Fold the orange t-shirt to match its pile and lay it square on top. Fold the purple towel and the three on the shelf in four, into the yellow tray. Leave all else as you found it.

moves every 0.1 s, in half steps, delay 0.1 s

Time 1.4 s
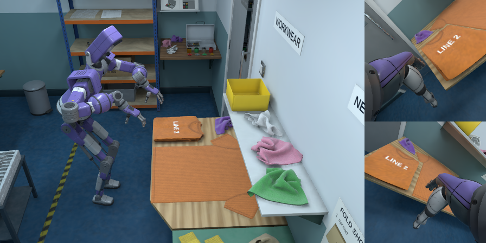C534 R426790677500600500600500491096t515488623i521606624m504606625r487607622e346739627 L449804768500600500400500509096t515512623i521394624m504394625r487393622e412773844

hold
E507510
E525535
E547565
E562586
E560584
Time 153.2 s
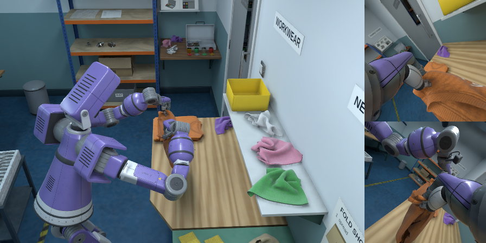C534 R482751594488594533463465586001t516534625i522550626m508550625r487548622e494744490 L479750647509599514452516414002t517467625i522449626m504450626r487453621e399747627

R499462499e479468507 L500464500e494456462
R500472500499500501500e474474508 L500474500499500501500e494458456
R501490501497500503500e473482509 L501492501497500503500e493468455
R503504503497500503500e481500509 L501510501497500503500e498490466
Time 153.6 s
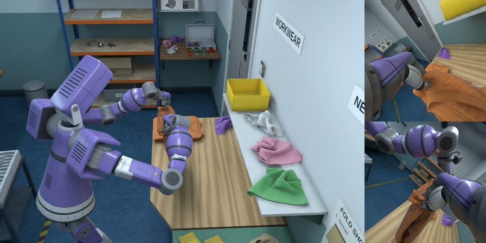C534 R481744594488594533463465586001t516534625i522550626m508550625r487548622e489738492 L479743647508599513452516414002t517467625i522449626m504450626r487453621e398738619

R501510501e491508505 L501516501e502506484
hold
hold
hold
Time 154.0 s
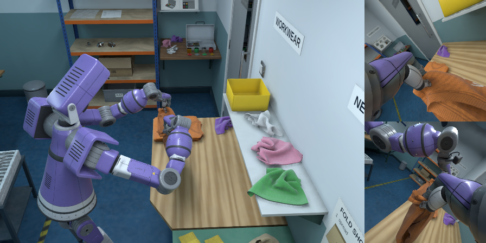C534 R482746594487594532464466587001t516534625i522550626m508550625r487548622e486738493 L479745648507599512451514414002t517467625i522449626m504450626r487453621e398737614

L499496499
hold
hold
hold
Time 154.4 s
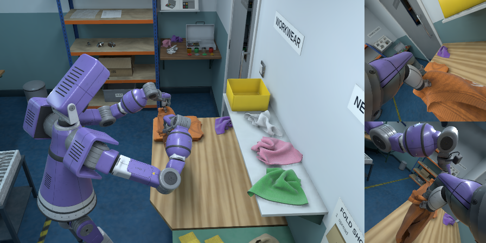C534 R482745594487594532464466587001t516534625i522550626m508550625r487548622e486738493 L479745647507599512451514414002t517467625i522449626m504450626r487453621e398737614

hold
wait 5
B500502499
B501504497
B502507494
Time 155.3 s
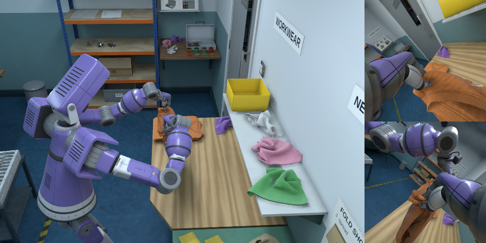C534 R482745594487594532464465587001t516534625i522550626m508550625r487548622e486738493 L479745647507599512451514414002t517467625i522449626m504450626r487453621e398737615

B502510492
B502513490
B503515488
B504518485
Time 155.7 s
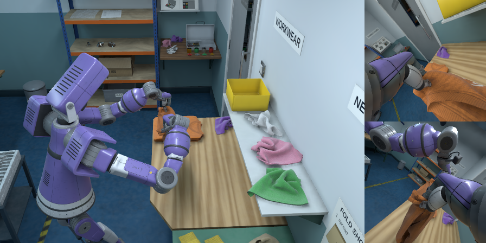C534 R481745595488594532466465587001t516534625i522550626m508550625r487548622e483738494 L480745648507599512449514415002t517467625i522449626m504450626r487453621e397737617

B505520484
B505523481
B505525480
B506528478
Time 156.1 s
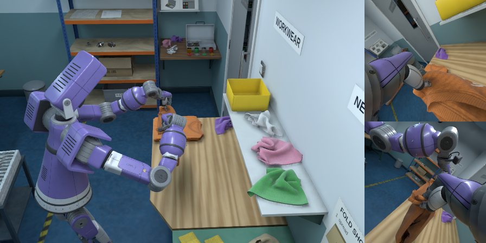C534 R479745598489594533470465589001t516534625i522550626m509551625r487548622e477738496 L480745651508599512445514418002t517466625i522449626m504450626r487453621e397737624

B507530476
B507532474
B507533474
B507535472
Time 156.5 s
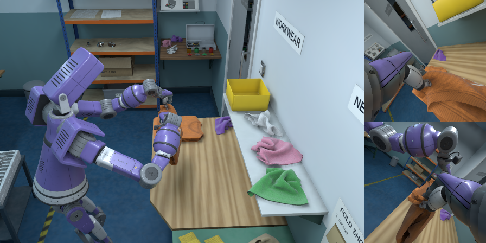C534 R477745601491594534476465591001t516534625i522550626m509551626r487548622e467738500 L481745654509599511440514421002t517466625i522449626m504450626r487453621e396737632

B508536471
B509538469
B509539469
B509540468
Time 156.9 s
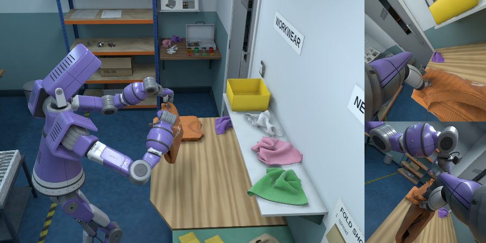C534 R473745606495594534485465593001t515534625i522550626m509551626r487548622e456738505 L483745658510599510433514427002t517466625i522449626m504450626r487453621e396737643

B509541467
B509541467
B509541467
B510541467
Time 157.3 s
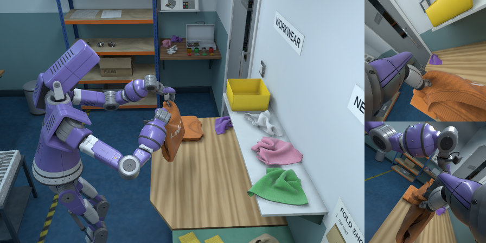C534 R470745611498594535493465594001t515534625i522550626m509551626r487548622e444738513 L485745662511599509426514434002t518466625i522449626m504450626r487453621e397737656

B510542466
B509541467
B509541467
B509541467
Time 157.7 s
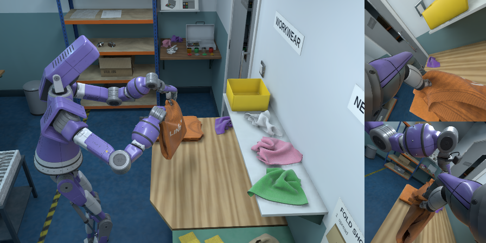C534 R469745616501594535501465594001t515534625i522550626m509551626r487548622e433738521 L488745666511599508421514440002t518466625i522448626m504450626r487453621e400737668

B509540468
B509538470
B508537471
B508536471
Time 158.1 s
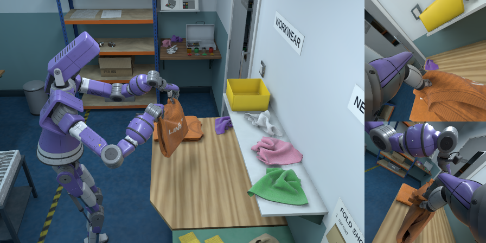C534 R467745623504594534511465593001t515534625i522550626m509551626r487548622e422738531 L491745670512599507415514449002t518466625i522448626m504450626r487453621e403737680

B508534472
B507533473
B506531476
B506528477
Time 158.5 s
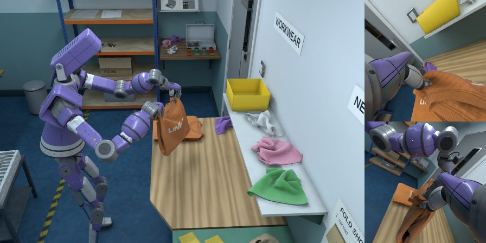C534 R466745628507594534518465592001t515534625i522550626m509551626r487548622e414738540 L494745673513599506411514456002t519466625i522448626m504450626r487453621e407737690

B506527478
B505524480
B505522483
B504519485
